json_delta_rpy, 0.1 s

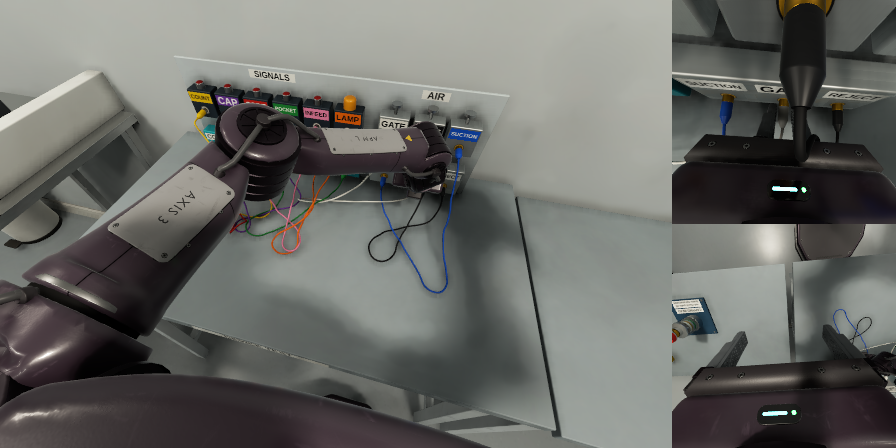R 344 -385 380, 0 0 -100, 0 100 0, 110. L 706 -53 57, 64 -1 -77, -2 -100 0, 21. Base. Head 14 52. Camera 130 16 583, 59 15 -79, 24 -97 0

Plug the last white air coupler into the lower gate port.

{"left": {"position": {"x": -0.8, "y": 0.0, "z": 1.2}, "grip": 0.23}}
